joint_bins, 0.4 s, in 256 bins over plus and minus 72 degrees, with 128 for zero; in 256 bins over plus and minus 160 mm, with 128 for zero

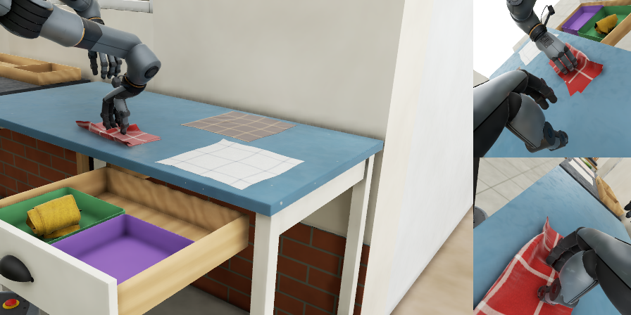R joints 60 3 -70 50 98 -69 -86, 481 129 817, 0 0 -100, -66 75 0, 36, tips 16 18 124, 26 72 125, 6 70 124, -15 70 121. L joints -20 92 -5 121 106 -37 -43, 416 355 935, -1 0 -100, -59 80 1, 50, tips 17 -14 124, 27 -80 124, 6 -80 125, -16 -80 121. Torso joints 741. Base. Camera 611 -1308 1213, 14 94 -32, 99 -14 4

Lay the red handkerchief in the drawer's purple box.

128 129 128 129 128 128 128 59 129 132 128 128 124 128 128 123 128 128 123 128 128 128 128 128 128 128 128 132 128 128 128 128 128 128 128 128 128 128 128 128 128 128 128 128
